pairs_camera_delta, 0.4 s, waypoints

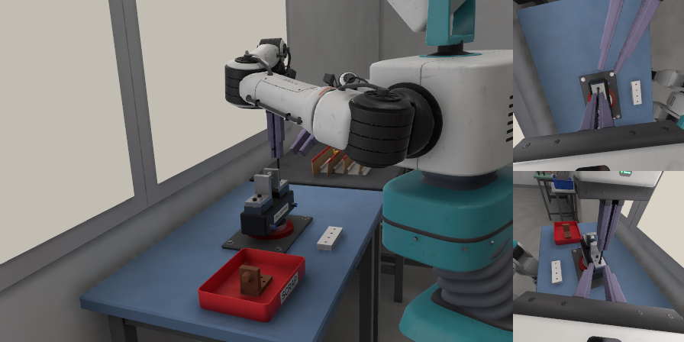R 118 -58 1293, -58 74 -35, -66 -17 73, 24. L 54 -47 1245, 6 96 28, 90 7 -43, 4. Base. Camera 1355, -6 -96 -27

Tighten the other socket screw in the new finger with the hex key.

R: position x=+0 y=+0 z=+0 | L: position x=-3 y=+0 z=+4 rotation rx=+2.8 ry=+50.1 rz=+14.5 grip=-4 | base forward=+0 left=+0 turn_left=+0.0
